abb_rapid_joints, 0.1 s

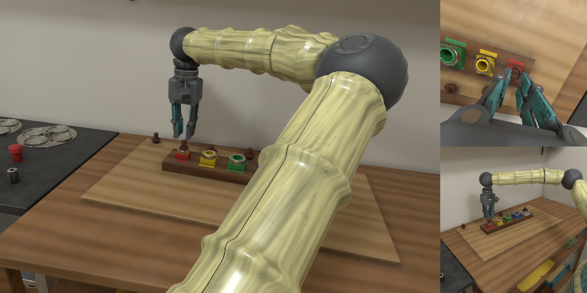R joints 125 27 63 84 -58 -85 50, 813 -93 122, -1 0 -100, 4 100 0, 22. Torso joints 413. Base. Camera 15 -314 461, 90 13 -42, 18 -98 7
MoveAbsJ [125.0,27.1,62.5,84.3,-57.8,-84.8,50.3], vmax, fine, tool0;
g_MoveTo 21.6;
Set_torso [412.8];
Set_base [0.0,0.0,0.0];

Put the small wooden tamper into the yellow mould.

MoveAbsJ [124.5,24.3,63.3,79.8,-56.8,-86.4,49.2], vmax, fine, tool0;
g_MoveTo 29.7;
